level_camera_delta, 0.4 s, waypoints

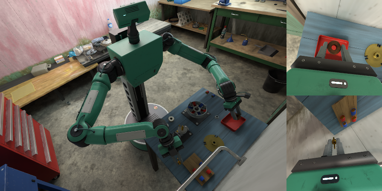R 76 737 229, 36 82 -45, 92 -23 32, 14. L 496 802 508, 36 81 -45, -78 0 -62, 42. Base. Camera 885, -10 72 69, 99 14 0

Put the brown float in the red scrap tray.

R500500500500500500486 L499532503500500500498 B500500500
